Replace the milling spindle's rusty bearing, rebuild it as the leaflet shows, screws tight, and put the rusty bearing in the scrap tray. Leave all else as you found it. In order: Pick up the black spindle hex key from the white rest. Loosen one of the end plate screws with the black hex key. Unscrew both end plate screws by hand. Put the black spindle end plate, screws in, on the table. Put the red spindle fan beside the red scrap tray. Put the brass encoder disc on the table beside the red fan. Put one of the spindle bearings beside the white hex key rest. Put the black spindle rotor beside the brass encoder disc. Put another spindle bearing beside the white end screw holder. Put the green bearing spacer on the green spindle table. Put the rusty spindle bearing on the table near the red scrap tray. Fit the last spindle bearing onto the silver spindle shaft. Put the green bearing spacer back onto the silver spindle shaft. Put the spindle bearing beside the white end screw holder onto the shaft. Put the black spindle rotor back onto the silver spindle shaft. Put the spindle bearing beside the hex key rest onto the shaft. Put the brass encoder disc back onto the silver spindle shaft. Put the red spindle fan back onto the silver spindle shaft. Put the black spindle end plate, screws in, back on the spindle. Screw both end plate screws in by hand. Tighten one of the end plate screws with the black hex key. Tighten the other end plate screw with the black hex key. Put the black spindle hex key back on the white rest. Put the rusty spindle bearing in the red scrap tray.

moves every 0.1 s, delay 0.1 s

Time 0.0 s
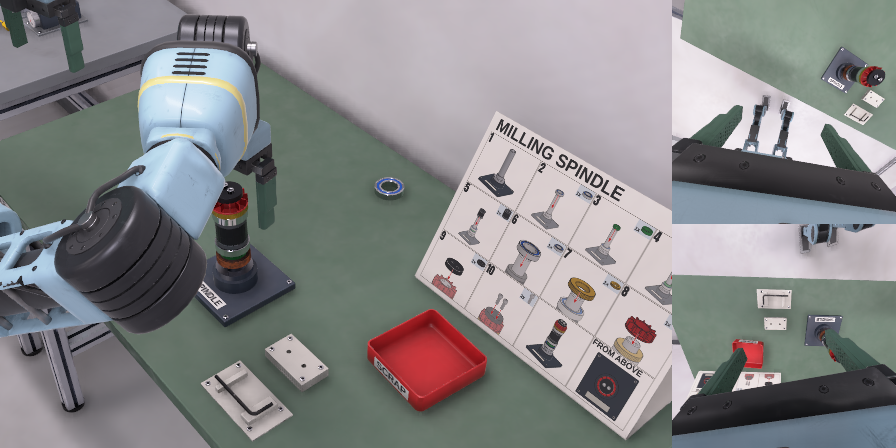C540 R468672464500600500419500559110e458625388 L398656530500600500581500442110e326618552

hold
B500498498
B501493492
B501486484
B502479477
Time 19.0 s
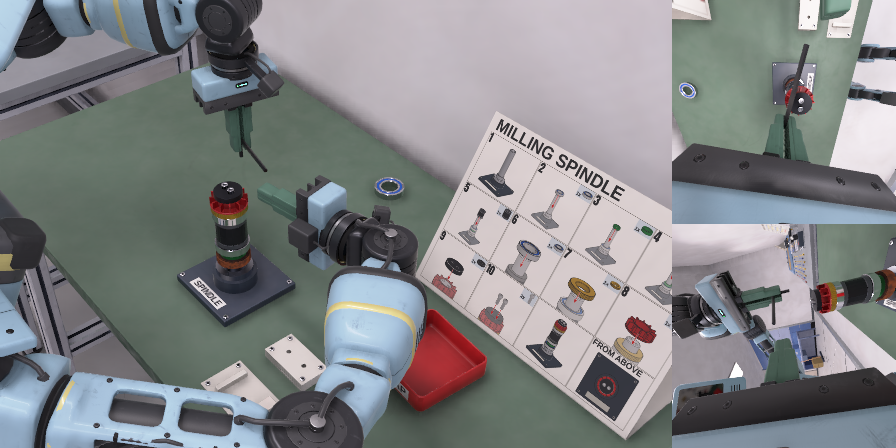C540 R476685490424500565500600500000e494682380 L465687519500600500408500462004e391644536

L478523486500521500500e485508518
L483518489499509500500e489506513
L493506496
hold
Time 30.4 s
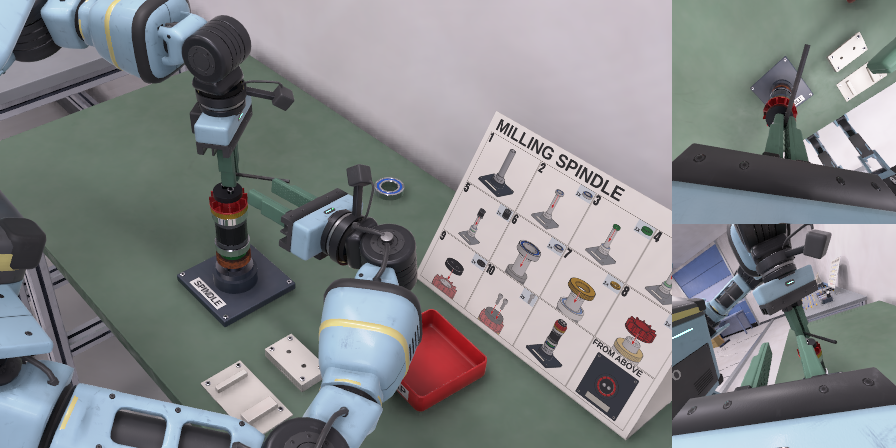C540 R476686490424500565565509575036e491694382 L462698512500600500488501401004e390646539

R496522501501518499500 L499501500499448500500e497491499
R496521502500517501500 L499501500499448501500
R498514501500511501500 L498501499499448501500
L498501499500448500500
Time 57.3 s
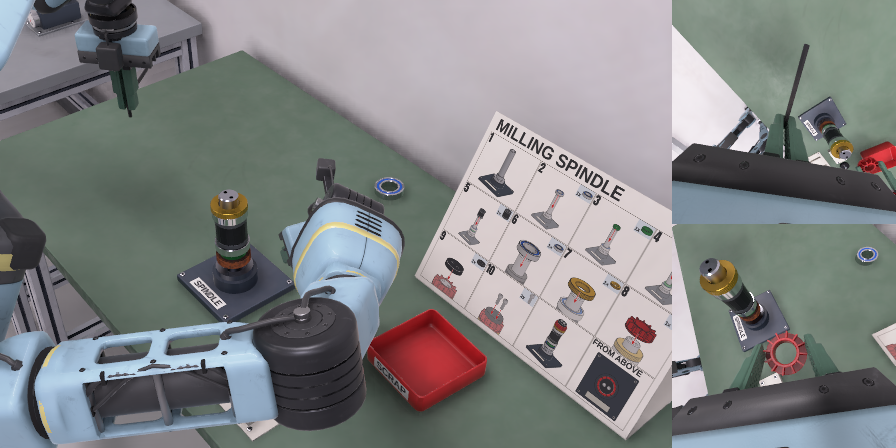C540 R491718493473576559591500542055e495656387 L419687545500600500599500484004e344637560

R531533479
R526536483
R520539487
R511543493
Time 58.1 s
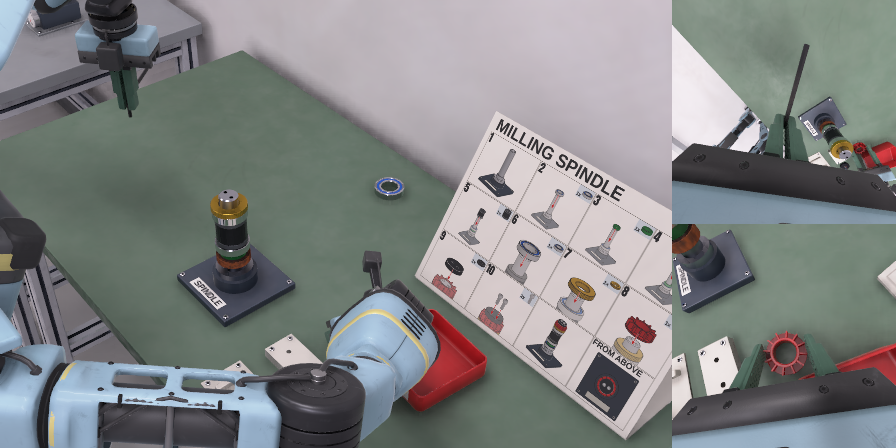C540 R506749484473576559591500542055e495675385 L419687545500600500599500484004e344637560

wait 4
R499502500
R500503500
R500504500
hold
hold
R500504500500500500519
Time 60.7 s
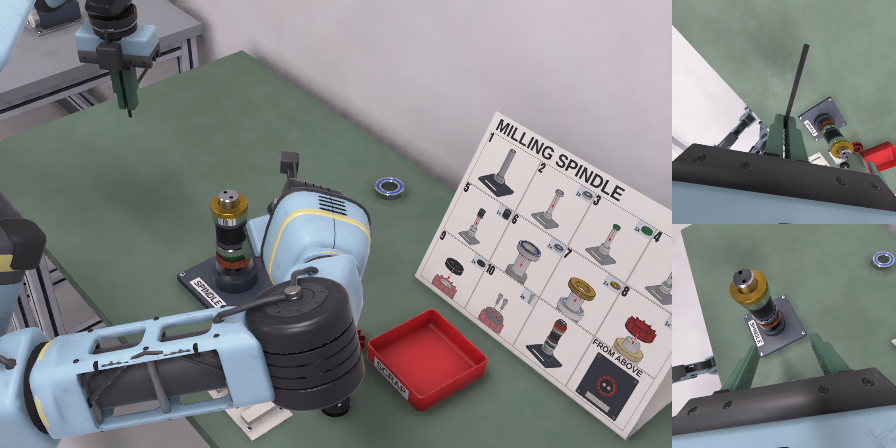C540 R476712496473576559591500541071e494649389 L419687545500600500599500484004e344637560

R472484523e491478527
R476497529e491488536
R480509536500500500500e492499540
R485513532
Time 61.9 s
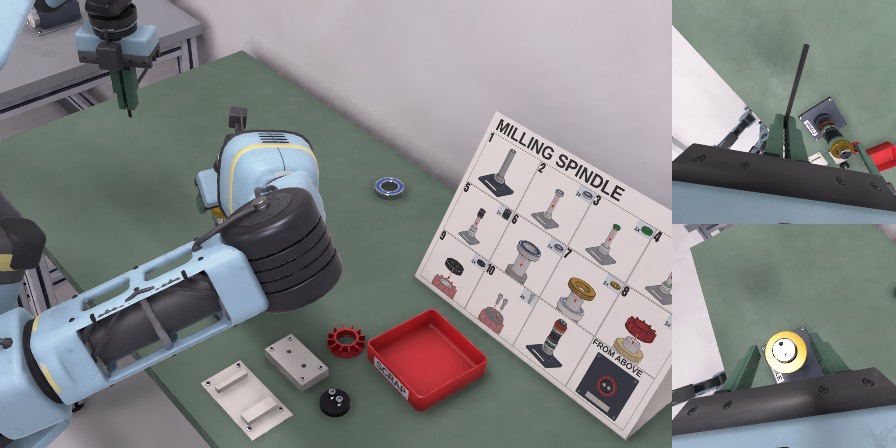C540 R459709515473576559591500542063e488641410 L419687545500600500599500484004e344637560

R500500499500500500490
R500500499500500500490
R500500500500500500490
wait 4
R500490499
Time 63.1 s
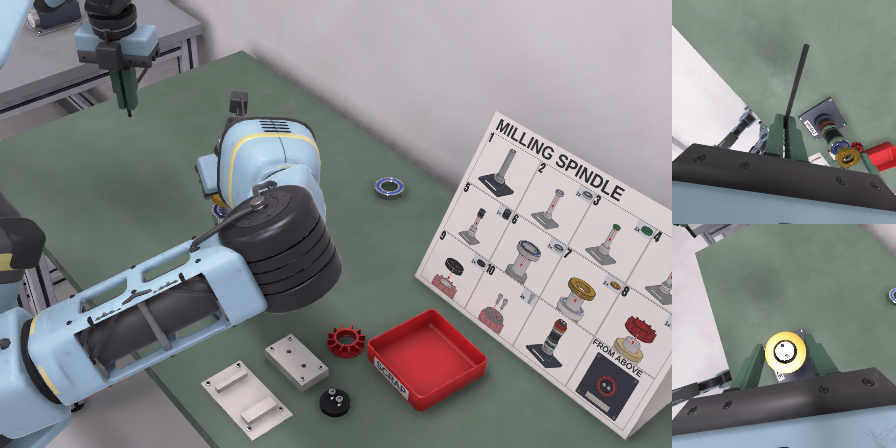C540 R461701514473577559591500541055e488640408 L419687545500600500599500484004e344637560

R537500478
R536517479
R530529483
R526538485e507523488
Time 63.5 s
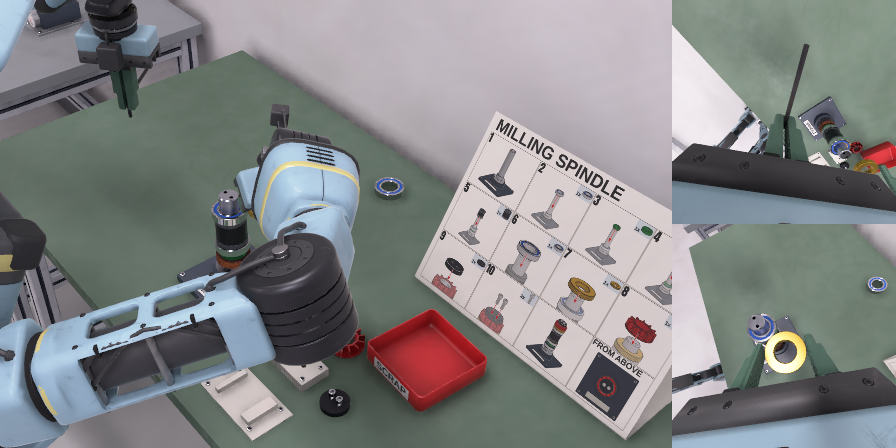C540 R476704505473576559591500541055e492645397 L419687545500600500599500484004e344637560

R525541486e506523491
R525542486e505526492
R524543486e504527492
R521545488
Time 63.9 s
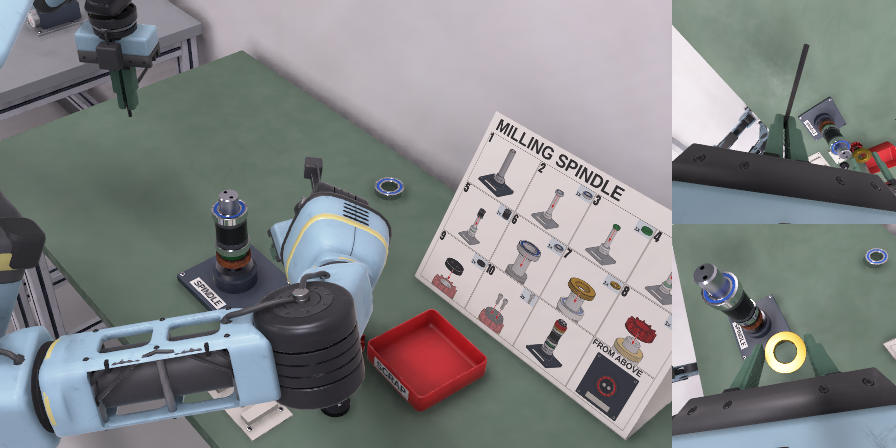C540 R487722499473576559591500541055e495656393 L419687545500600500599500484004e344637560

R517545491
R510547494
R504545498
R500533500
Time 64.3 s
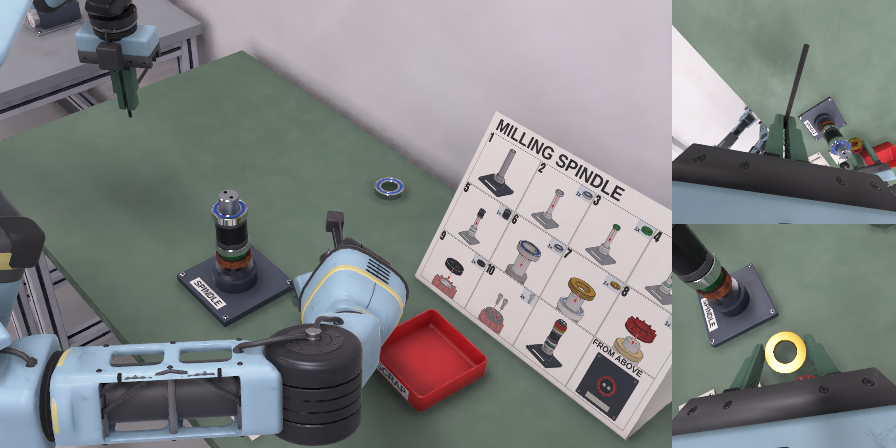C540 R493743495473576559591500541055e495669392 L419687545500600500599500484004e344637560

R500518500
hold
R500501500
hold
hold
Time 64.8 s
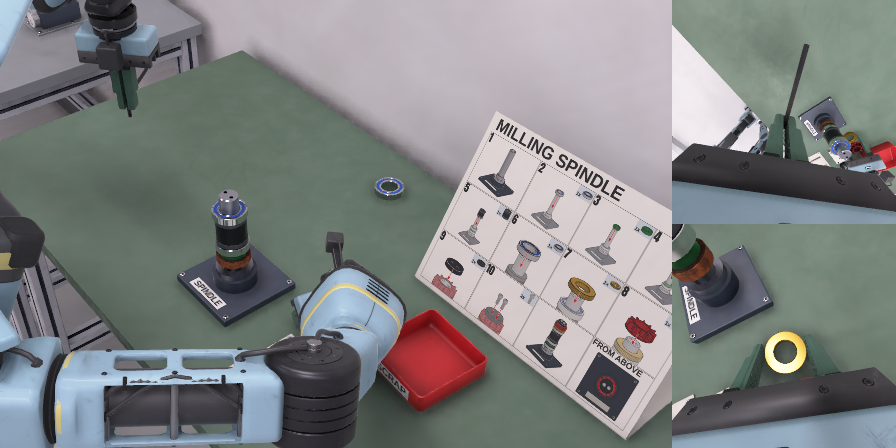C540 R493750495473576559591500541055e495675394 L419687545500600500599500484004e344637560

R500501500500500500517
hold
hold
hold
R500491500
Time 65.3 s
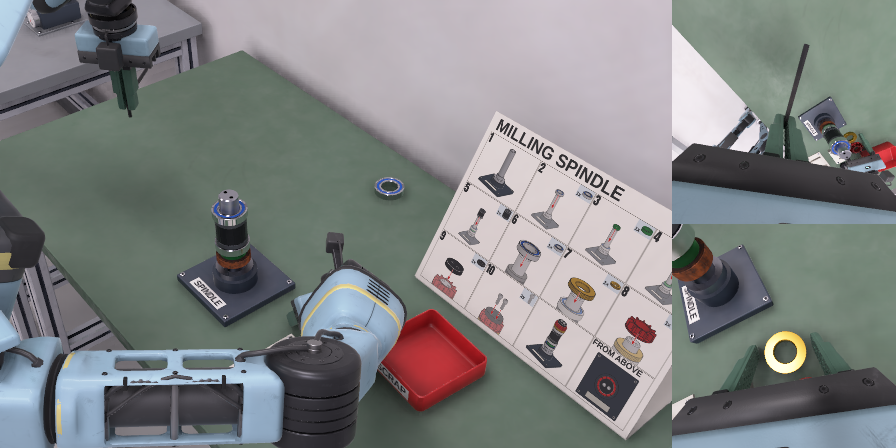C540 R493750495473576559591500541072e495675394 L419687545500600500599500484004e344637560

R500474500
R494463501e502473495
R482462503
R473464504
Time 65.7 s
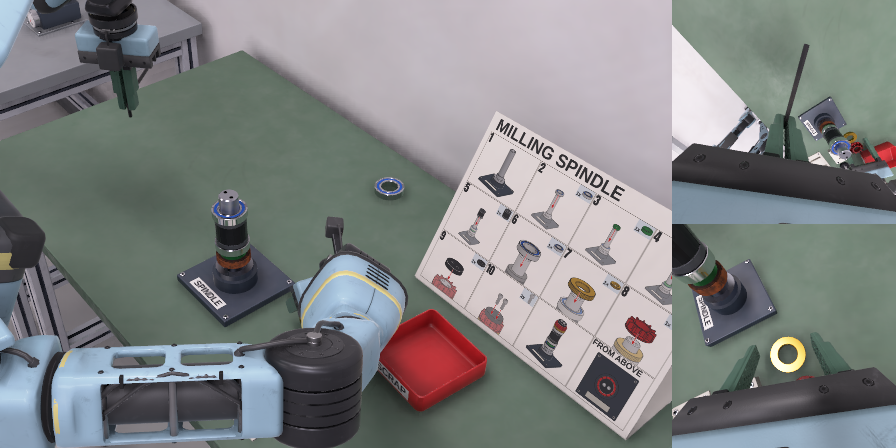C540 R492740496473576559591500541072e495669392 L419687545500600500599500484004e344637560

R471463505
R472464505
R472464505
R472464505
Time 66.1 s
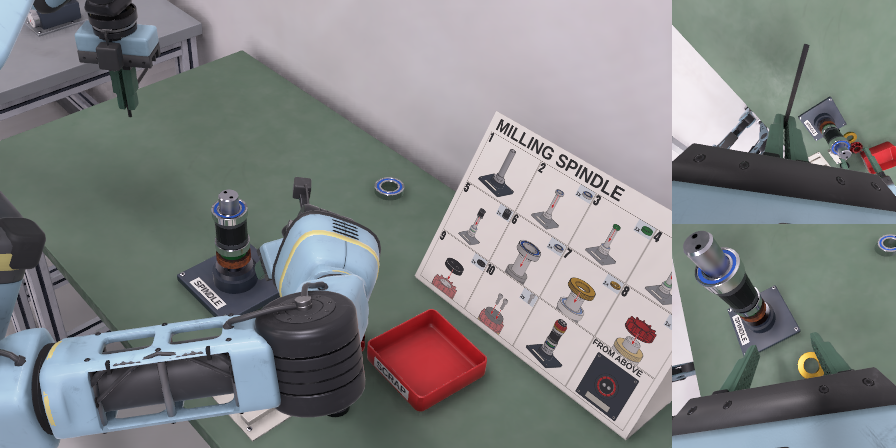C540 R480724498474576559591500541072e495656392 L419687545500600500599500484004e344637560

R472465505e493470505
R473471509
R475483517
R479497526
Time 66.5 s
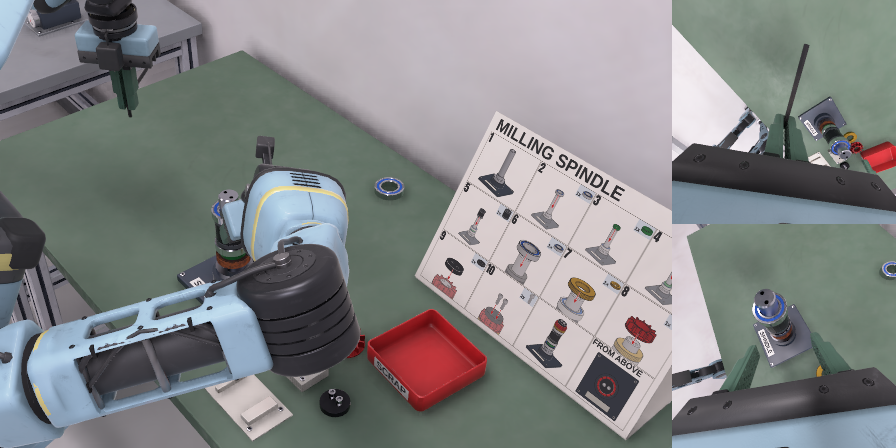C540 R468710500474576559591500541072e492644395 L419687545500600500599500484004e344637560

R482508534
R486512531500500500500
R492509518
R498503507
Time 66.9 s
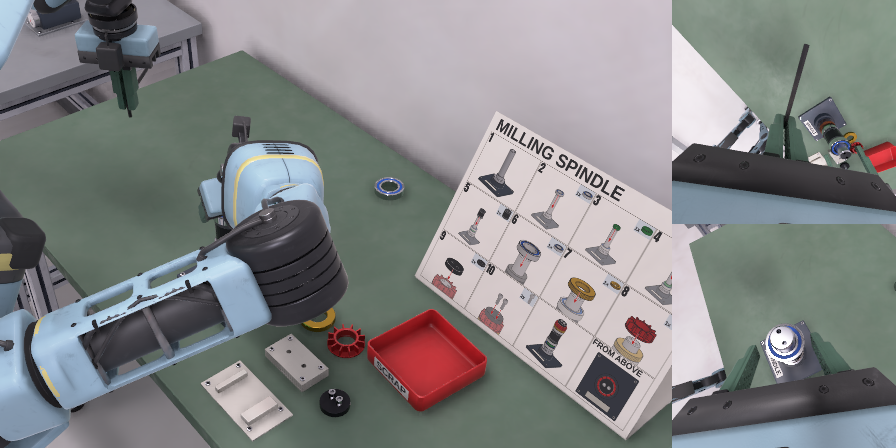C540 R460711513473577558591500542072e489643409 L419687545500600500599500484004e344637560

hold
R500500500
R500500500500500500460
R500500500500500500460
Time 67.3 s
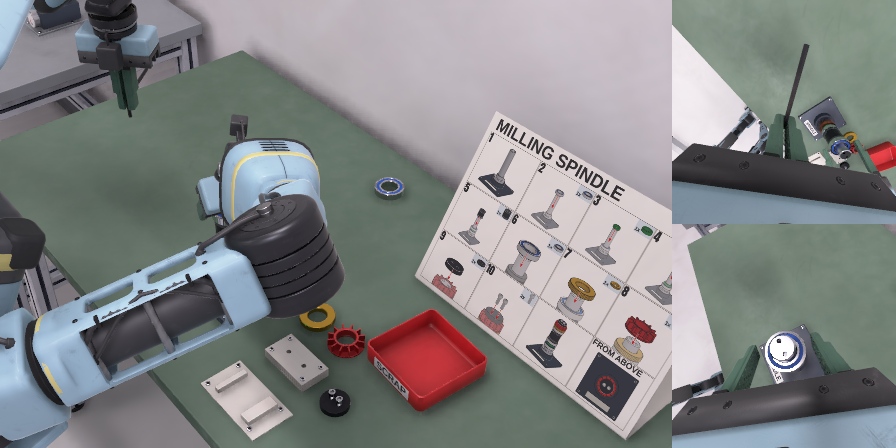C540 R459712515473576559591500541072e488644411 L419687545500600500599500484004e344637560

R500500500500500500460
R500500500500500500460
R500500500500500500490
R500500500500500500490
R500500500500500500490
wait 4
R500489500
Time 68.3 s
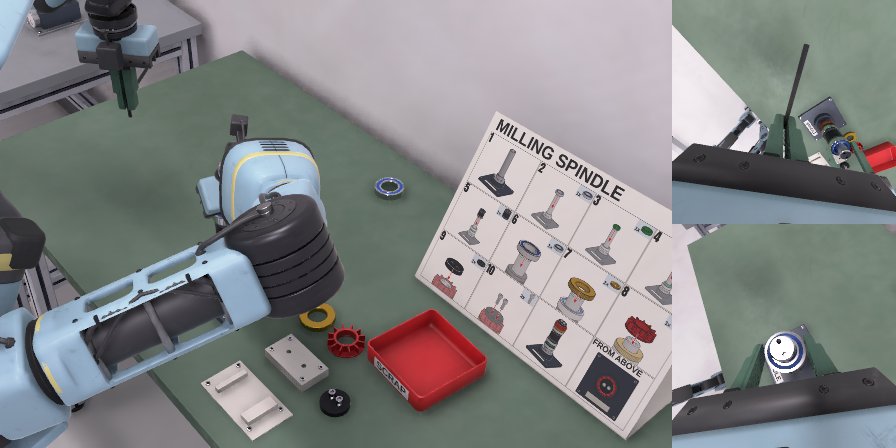C540 R459712515473576559591500541054e488644411 L419687545500600500599500484004e344637560

R499478499
R499469498
R497469493e496482491
R492478476
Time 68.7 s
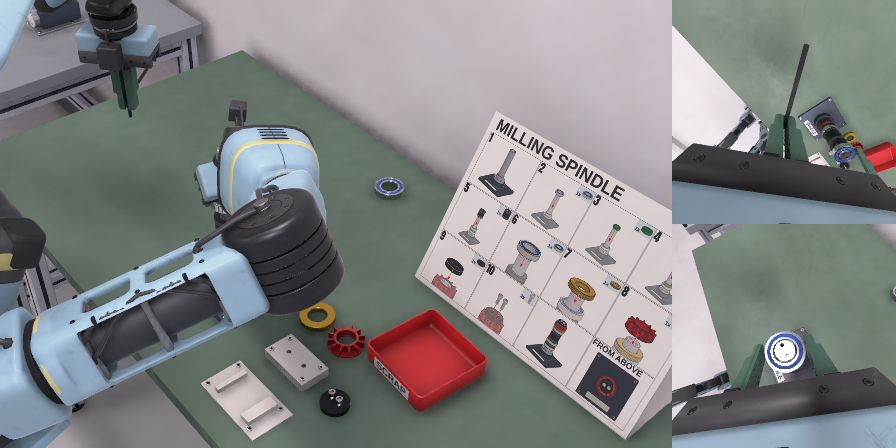C540 R459704515473576559591500541054e488640409 L419687545500600500599500484004e344637560

R488493460
R487509457
R489523462e505502473
R490535469e507514484
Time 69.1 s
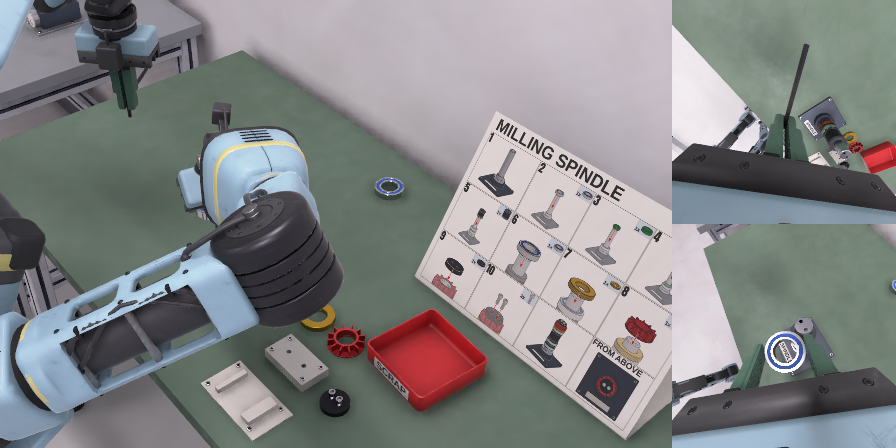C540 R455701500474576559591500541054e488633397 L419687544500600500599500484004e344637560

R491543473e511526487
R492546475e513538488
R493546475e511537488
R493547478e508535493
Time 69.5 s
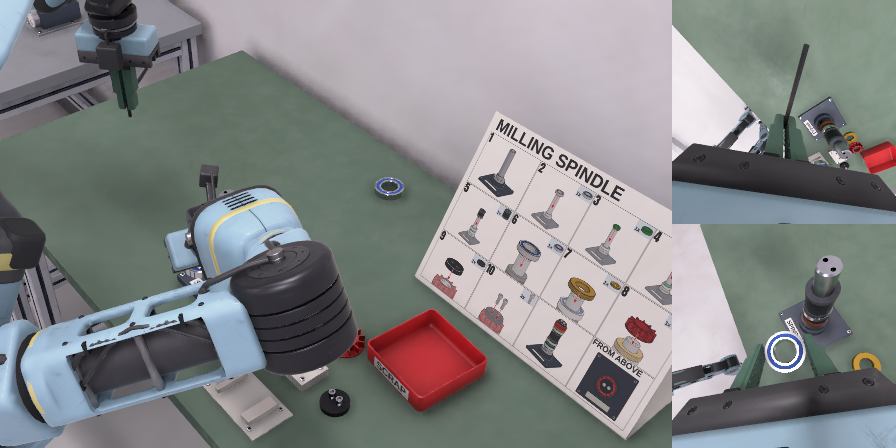C540 R451718488473576559591500541054e492644390 L419687545500600500599500484004e344637560

R494548482e507536495 Le500498499
R497550489
R499548495
R500534499
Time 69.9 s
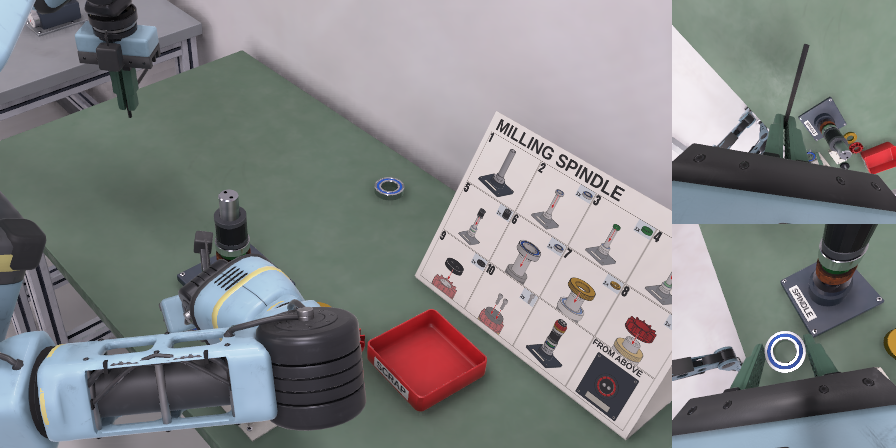C540 R449739480473577559591500541054e495660388 L419687545500600500599500484004e344637559

R500519500
R500507500
hold
hold
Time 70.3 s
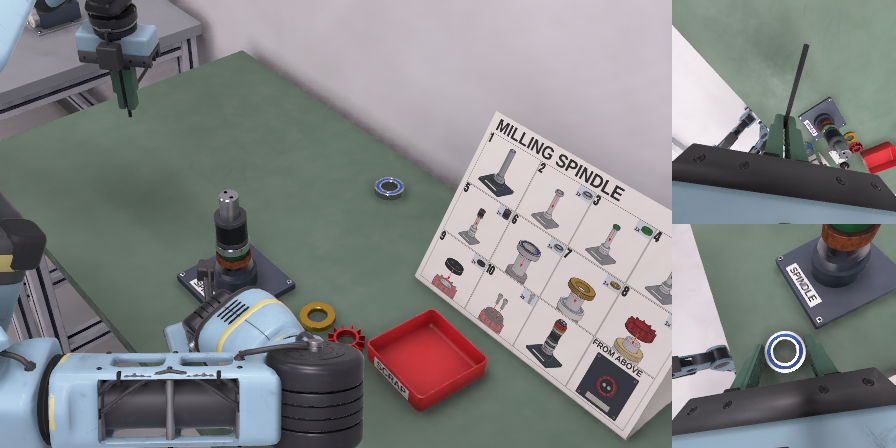C540 R448749480473576559591500541054e496669388 L419687545500600500599500484004e344637559

R501502500499500500517
hold
hold
hold
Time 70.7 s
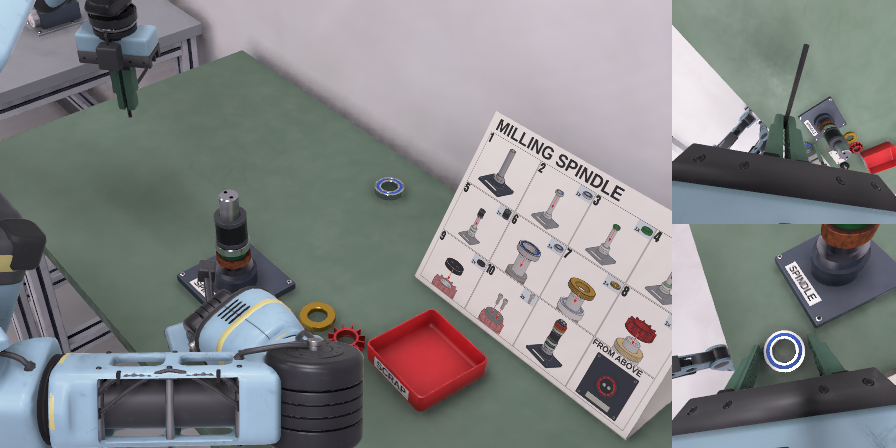C540 R449750480473577558591500541070e496669389 L419687545500600500599500484004e344637559

R499496499e500495500
R499481500e500482499
R502466502500500500495 Le500502501
R510462511e499472498
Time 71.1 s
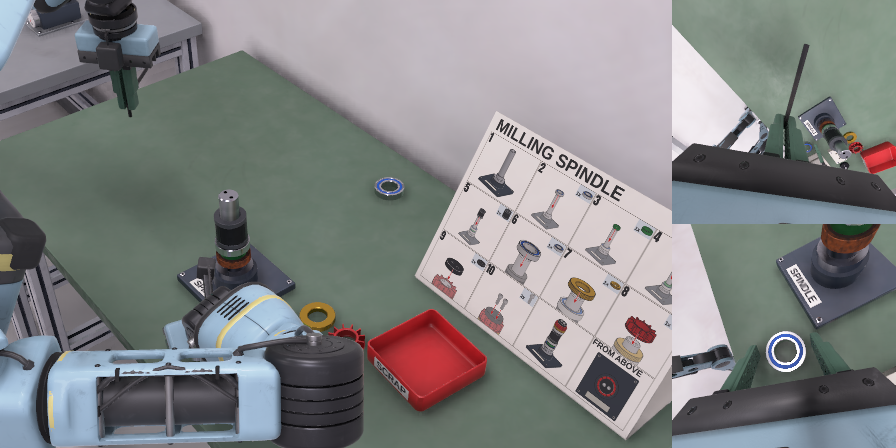C540 R448746480473577558591500541071e496666388 L419687545500600500599500484004e344636559

R518464521
R522465526
R522465527
R522466526
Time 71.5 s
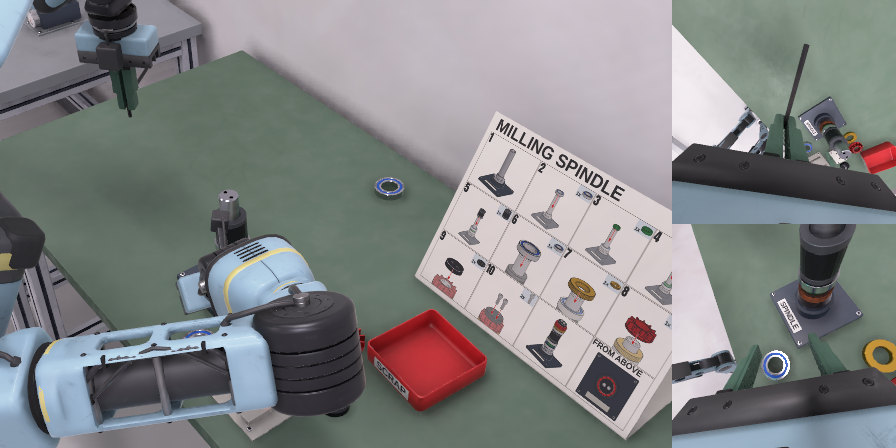C540 R455730488473577558591500541066e495654390 L419687545500600500599500484004e344637560

R520468526
R513477529
R505488532
R494502537
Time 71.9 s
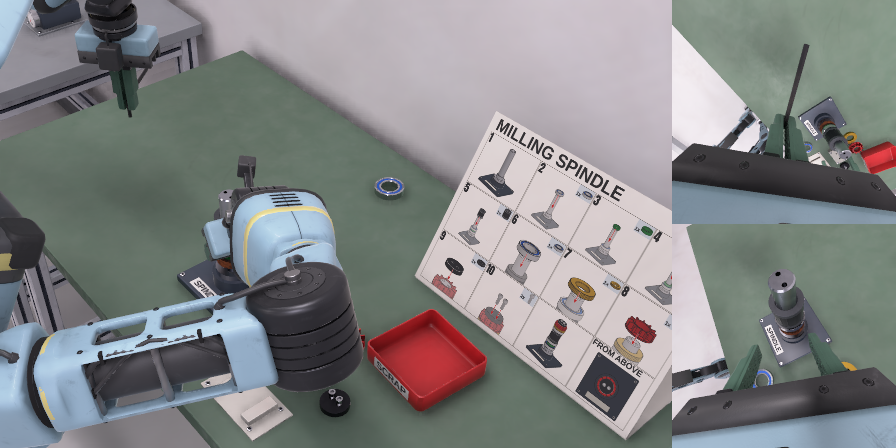C540 R463717500473577558591501541066e494651395 L419687544500600500599500484004e344637560

R487512537501500499500e492504540
R489512526e493501529
R495506512
hold
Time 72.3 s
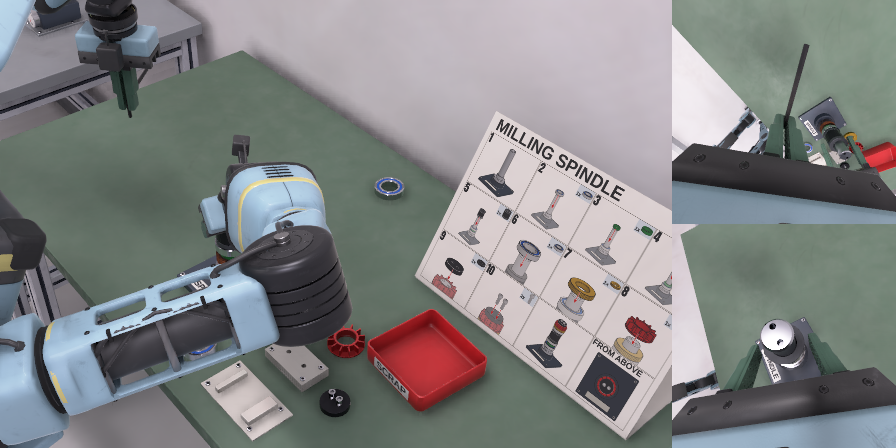C540 R459720514473577558591500542066e491652410 L419687545500600500599500484004e344637560

hold
hold
R500500500500500500460
R500500500500500500460
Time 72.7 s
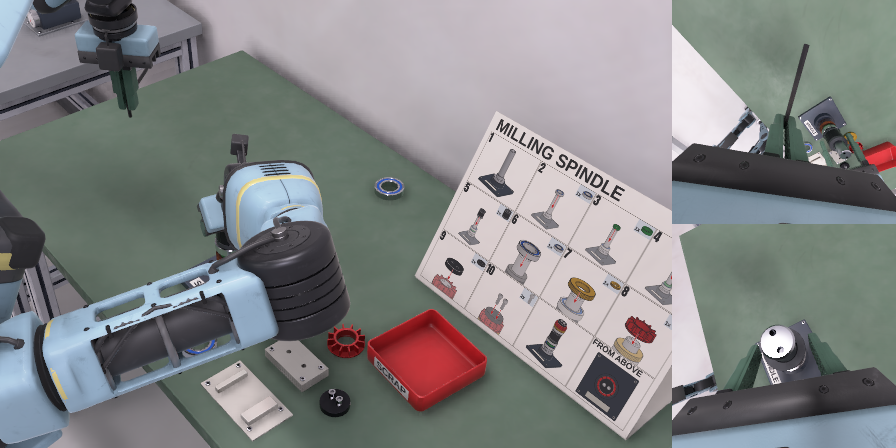C540 R459720515473577559591500542066e490652411 L419687545500600500599500484004e344637560

R500500500500500500460
R500500500500500500460
R499500500500500500490
R499500500500500500490
R499500500500500500490
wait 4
R499491500
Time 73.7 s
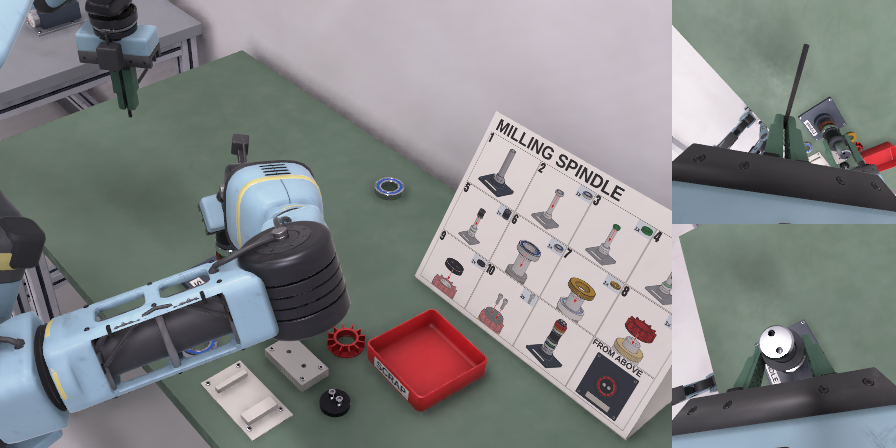C540 R459720515473576559591500541049e490652411 L419687545500600500599500484004e344637560

R499480500
R499467500
R499462500
R499460499
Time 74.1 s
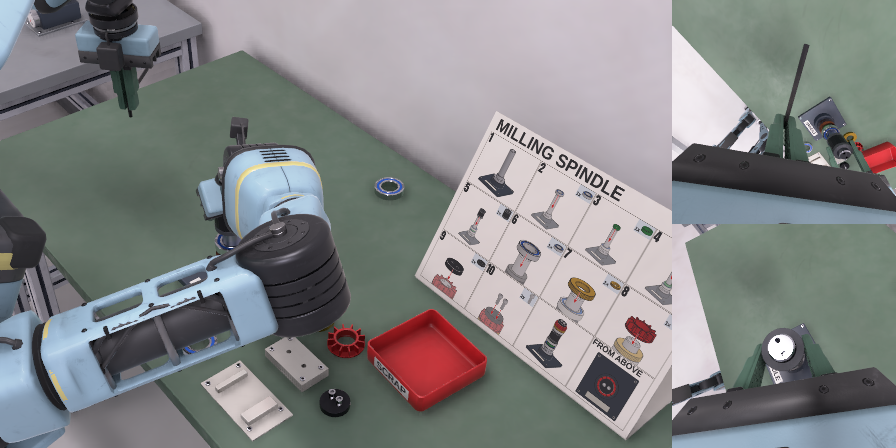C540 R459711515474577558591500541049e490649410 L419687545500600500599500484004e344637560

R500461499
R507467499
R517474498
R533486496
